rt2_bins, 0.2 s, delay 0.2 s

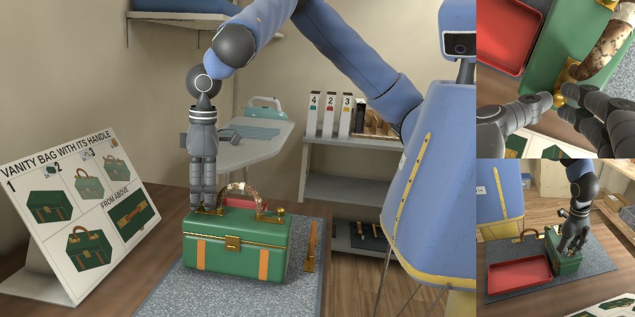R 664 235 162, 0 1 -100, -26 97 1, 6, tips 0 -15 175, 15 15 177, -15 13 177. Camera 497 1051 496, 10 -96 -27, -99 -12 5

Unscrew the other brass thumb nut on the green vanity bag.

0 128 128 128 127 127 127 237 128 125 128 128 131 128 128 131 128
